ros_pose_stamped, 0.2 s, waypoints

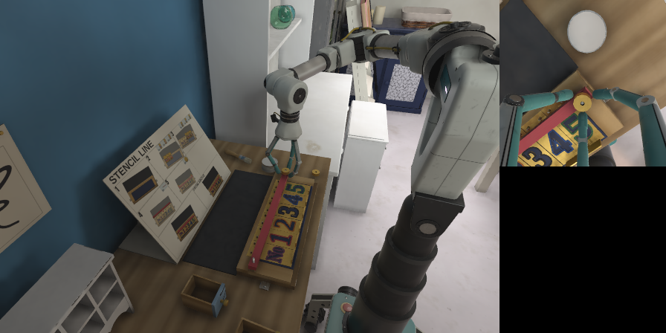R 401 -192 56, 0 0 -100, -90 -43 0, 35, tips 0 -24 199, 20 12 200, -21 12 200. Base. Camera 176 634 716, 32 -73 -60, -92 -39 -2
pose: {position: {x: 0.4008, y: -0.1922, z: 0.0561}, orientation: {x: -0.844, y: 0.536, z: 0.001, w: 0.000}}
gripper: {position: 0.0348}
thumb: {thumb_x: 0.0000, thumb_y: -0.0239, thumb_z: 0.1992}
index: {index_x: 0.0203, index_y: 0.0123, index_z: 0.1997}
middle: {middle_x: -0.0206, middle_y: 0.0120, middle_z: 0.1999}
base: {forward: 0.0000, left: 0.0000, turn_left: 0.000}

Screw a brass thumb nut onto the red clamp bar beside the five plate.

pose: {position: {x: 0.4013, y: -0.1918, z: 0.0569}, orientation: {x: -0.973, y: 0.232, z: 0.001, w: 0.001}}
gripper: {position: 0.0334}
thumb: {thumb_x: 0.0000, thumb_y: -0.0233, thumb_z: 0.1999}
index: {index_x: 0.0194, index_y: 0.0119, index_z: 0.1997}
middle: {middle_x: -0.0204, middle_y: 0.0120, middle_z: 0.1999}
base: {forward: 0.0000, left: -0.0003, turn_left: 0.000}
